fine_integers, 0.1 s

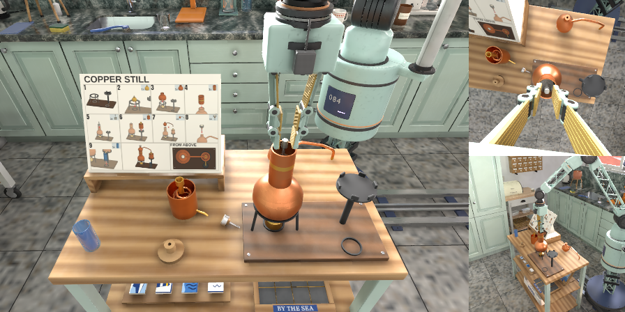R 754 183 330, 0 0 -100, -74 68 0, 28. Base. Camera 1178 471 702, -52 -55 -65, -73 69 0
75441,18346,33027,12642,-28755,13,2754,0,0,0

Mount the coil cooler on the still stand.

75756,17842,35349,12892,-28643,15,2757,-4,-5,0
